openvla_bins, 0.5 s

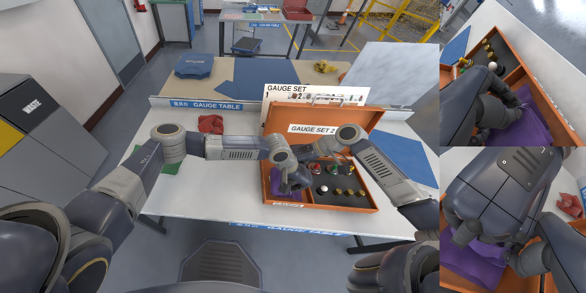R 288 92 633, 1 62 79, -98 -13 12, 0, tips 18 43 122, 23 58 125, 6 55 125, -10 43 56, -22 42 51. L 272 158 579, 1 61 80, -98 -14 12, 0, tips 13 -37 125, 20 -52 126, 6 -50 126, -10 -43 56, -22 -42 51. Base. Head 5 52. Camera 607, 0 -61 -79

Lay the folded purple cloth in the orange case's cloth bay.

132 128 127 126 137 121 0 128 128 128 128 128 128 128 128 128 128 128 128 128 128 128 131 129 127 125 138 120 0 128 128 128 128 128 128 128 128 128 128 128 128 128 128 128 128 128 128 128 128
